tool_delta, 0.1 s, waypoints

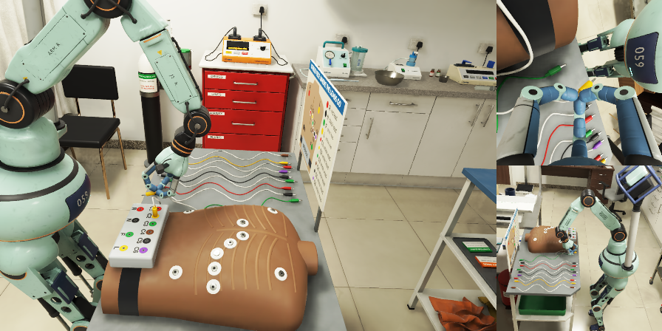R -233 569 792, -47 87 -13, -64 -23 74, 1, tips 0 -11 132, 8 4 130, -5 4 132. Base. Camera 631, 3 50 86, 100 -6 0

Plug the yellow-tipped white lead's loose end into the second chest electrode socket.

R524482443510487517499t500503499i499500499m503498497 B500501500
